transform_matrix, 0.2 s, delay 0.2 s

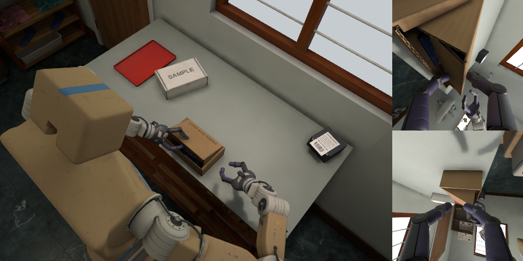R 405 -207 152, 24 79 -57, -97 21 -12, 22, tips 0 -19 146, 0 19 147. L 378 15 115, 58 -63 -52, 67 0 74, 29, tips 0 24 146, 0 -21 146. Base. Camera -52 -430 1227, 39 34 -85, 69 -73 2
right matrix: -0.023 -0.971 0.240 0.405 -0.581 0.208 0.787 -0.207 -0.814 -0.121 -0.569 0.152; gripper: 0.022; thumb: 0.000 -0.019 0.146; index: 0.000 0.019 0.147
left matrix: 0.464 0.671 0.578 0.378 0.778 0.004 -0.629 0.015 -0.424 0.742 -0.520 0.115; gripper: 0.029; thumb: 0.000 0.024 0.146; index: 0.000 -0.021 0.146
base: 0.000 0.000 0.000

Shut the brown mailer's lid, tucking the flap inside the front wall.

right matrix: -0.023 -0.971 0.239 0.405 -0.581 0.208 0.787 -0.207 -0.814 -0.120 -0.569 0.152; thumb: 0.000 -0.020 0.146; index: 0.000 0.020 0.147
left matrix: 0.465 0.669 0.580 0.379 0.778 0.004 -0.628 0.015 -0.423 0.743 -0.519 0.114; thumb: 0.000 0.023 0.145
base: 0.000 0.000 -0.001
